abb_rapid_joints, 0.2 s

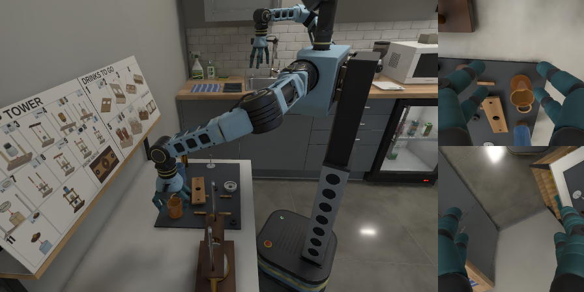R joints 149 43 -121 113 -48 89 147, 379 -160 478, 0 0 -100, 0 100 0, 112, tips 19 -66 131, 19 66 131, -19 66 131, -19 -66 131. L joints 85 96 -111 77 -84 66 12, 318 635 154, -1 0 -100, 85 53 -1, 59, tips 18 38 131, 19 -38 131, -19 -38 131, -19 38 131. Torso joints 781. Base. Camera -142 1022 719, 49 -71 -50, -84 -55 -3
T_ROB_R: MoveAbsJ [148.9,43.3,-121.0,112.8,-48.1,88.7,147.2], vmax, fine, tool0;
T_ROB_R: g_MoveTo 111.7;
T_ROB_R: Set_thumb [18.6,-65.8,131.2];
T_ROB_R: Set_index [18.6,65.7,131.2];
T_ROB_R: Set_middle [-18.6,65.7,131.2];
T_ROB_R: Set_ring [-18.6,-65.7,131.2];
T_ROB_L: MoveAbsJ [85.4,95.8,-110.7,77.3,-84.0,65.9,12.0], vmax, fine, tool0;
T_ROB_L: g_MoveTo 59.1;
T_ROB_L: Set_thumb [18.3,37.7,130.9];
T_ROB_L: Set_index [18.6,-37.6,130.9];
T_ROB_L: Set_middle [-18.6,-37.8,131.0];
T_ROB_L: Set_ring [-18.6,37.5,130.8];
Set_torso [781.3];
Set_base [0.0,0.0,0.0];

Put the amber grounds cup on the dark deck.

T_ROB_L: MoveAbsJ [82.7,87.5,-112.4,77.1,-83.1,61.1,19.7], vmax, fine, tool0;
T_ROB_L: g_MoveTo 59.4;
T_ROB_L: Set_thumb [18.3,38.0,130.9];
T_ROB_L: Set_index [18.6,-37.6,131.0];
T_ROB_L: Set_middle [-18.6,-37.5,131.0];
T_ROB_L: Set_ring [-18.6,37.5,131.6];
Set_base [0.1,-0.1,0.0];
